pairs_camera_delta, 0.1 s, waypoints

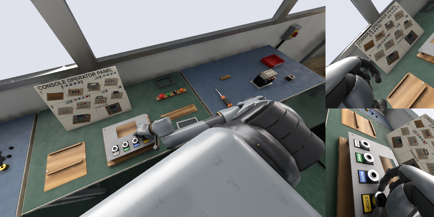R -102 161 677, 0 52 86, -96 -25 15, 19, tips 17 22 107, 26 70 109, 6 43 74, -13 40 66. L -530 204 373, 0 54 84, 14 83 -53, 19, tips 18 -21 108, 26 -70 109, 6 -44 75, -13 -40 67. Base. Head -33 57. Camera 715, 0 -54 -84

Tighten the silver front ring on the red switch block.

R: position x=-3 y=-2 z=-1 rotation rx=-1.2 ry=-17.4 rz=-26.5 grip=+1 thumb thumb_x=+0 thumb_y=+0 thumb_z=+0 index index_x=+0 index_y=+0 index_z=+0 middle middle_x=+0 middle_y=+0 middle_z=+1 ring ring_x=+0 ring_y=+0 ring_z=+0 | L: position x=+0 y=+0 z=+1 rotation rx=-0.1 ry=+0.1 rz=+0.2 grip=+1 thumb thumb_x=+1 thumb_y=+0 thumb_z=+0 index index_x=+0 index_y=+0 index_z=+1 middle middle_x=+0 middle_y=+0 middle_z=+0 ring ring_x=+0 ring_y=+0 ring_z=+0 | base forward=+0 left=+0 turn_left=+0.0 | head pan=+0.1 tilt=+0.0
